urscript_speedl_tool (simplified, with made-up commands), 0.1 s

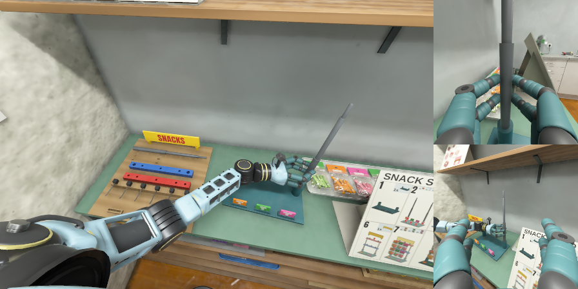R 449 281 53, -37 5 93, 93 0 38, 112, tips 19 -66 131, 19 66 131, -19 66 131, -19 -66 131. L 311 506 355, 100 0 1, 1 0 -100, 13, tips 18 15 130, 19 -14 130, -19 -14 130, -19 15 130. Base. Head 20 46. Camera 663, 0 72 69, 100 0 0

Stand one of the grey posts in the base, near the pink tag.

right: speedl(in_tool([0.000, 0.000, 0.000, 0.00, 0.00, 0.00]), a=5)
right: rq_move(0)
right: set_thumb([0.000, 0.000, 0.000])
right: set_index([0.000, 0.000, 0.000])
right: set_middle([0.000, 0.000, 0.000])
right: set_ring([0.000, 0.000, 0.000])
left: speedl(in_tool([-0.069, -0.006, 0.008, 0.00, 0.00, 0.00]), a=5)
left: rq_move(255)
left: set_thumb([0.000, 0.000, 0.000])
left: set_index([0.000, 0.000, 0.000])
left: set_middle([0.000, 0.000, 0.000])
left: set_ring([0.000, 0.000, 0.000])
set_base([0.000, 0.000, 0.00])
set_head([0.00, 0.00])
